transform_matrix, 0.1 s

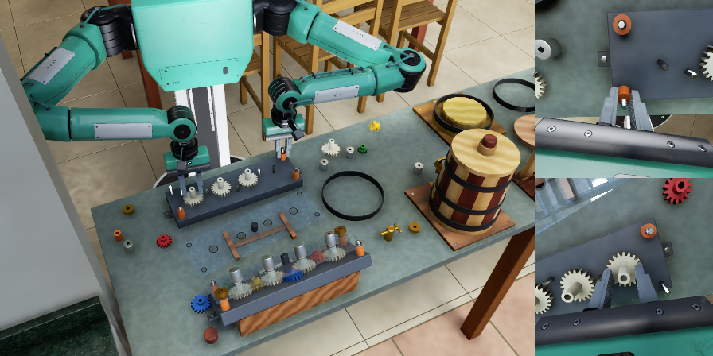R 482 -80 64, 17 1 -98, 4 -100 0, 31. L 382 193 53, 1 0 -100, 0 -100 0, 16. Base. Camera 1423 -75 1092, -67 14 -73, 21 98 -1
right matrix: 0.984 0.037 0.174 0.482 0.036 -0.999 0.006 -0.080 0.174 0.000 -0.985 0.064; gripper: 0.031
left matrix: 1.000 0.002 0.006 0.382 0.002 -1.000 -0.004 0.193 0.006 0.004 -1.000 0.053; gripper: 0.016
base: 0.000 0.000 0.000

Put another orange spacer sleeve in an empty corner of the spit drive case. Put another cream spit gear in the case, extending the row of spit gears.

right matrix: 0.984 0.036 0.174 0.482 0.036 -0.999 0.007 -0.080 0.174 -0.001 -0.985 0.064
left matrix: 1.000 0.002 0.004 0.382 0.002 -1.000 -0.003 0.194 0.004 0.003 -1.000 0.052; gripper: 0.031
